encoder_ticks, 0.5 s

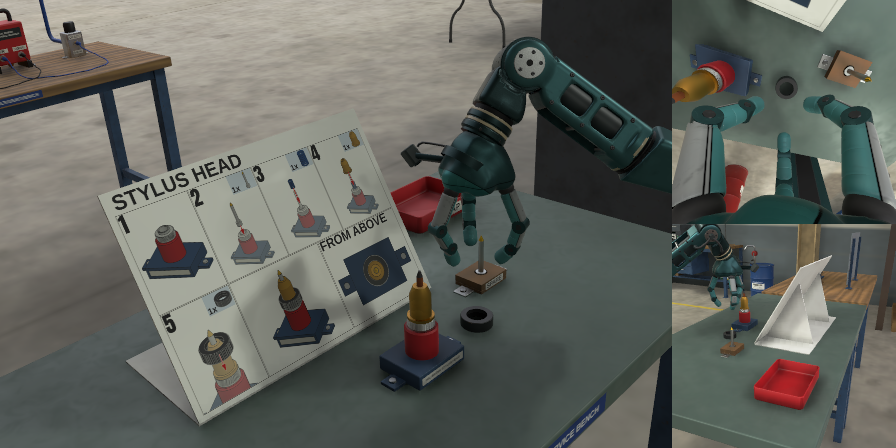R joints -30 31 97 28 -96 145, 475 286 985, 1 1 -100, -25 -97 -1, 54, tips 0 -35 153, 30 17 153, -31 18 153. Torso joints 724. Camera -39 997 1448, 67 -60 -43, -69 -71 -8
1708,2400,3147,2363,956,3698,54,0,-35,153,30,17,153,-31,18,153,724

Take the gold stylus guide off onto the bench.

1612,2519,3027,2310,987,3769,40,0,-28,152,24,14,152,-23,14,152,724
